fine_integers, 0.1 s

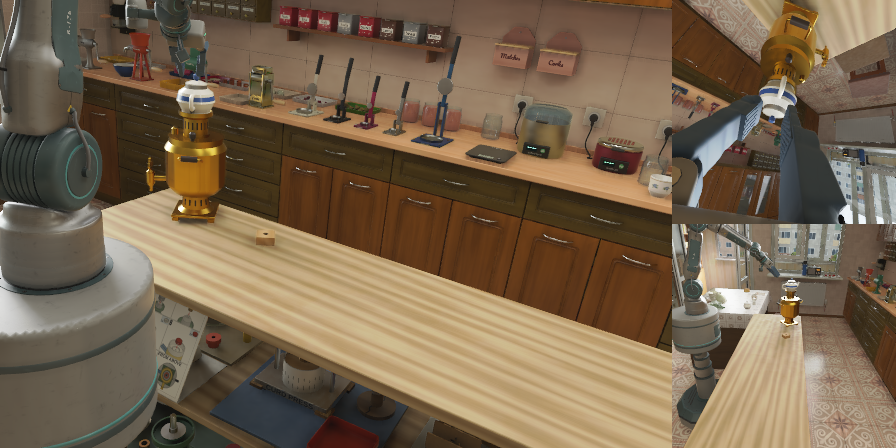R 604 188 443, 61 33 -72, -48 88 0, 28. Base. Camera -547 -708 660, 86 34 -39, 40 -91 9
60431,18788,44285,-5889,23172,2414,2819,0,0,0

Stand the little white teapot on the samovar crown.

done
